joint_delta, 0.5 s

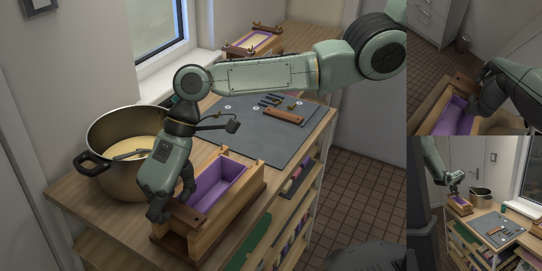R joints 12 30 57 29 -68 -57, 714 -28 124, -5 -1 -100, 77 63 -5, 20, tips 23 29 129, 23 83 130, 8 54 77, -14 51 67. Torso joints 802. Base. Camera 757 498 703, -17 -78 -60, -97 24 -4

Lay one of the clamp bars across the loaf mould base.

R495516473484499514485t500503499i500497499m500500500r500500500 B500500500
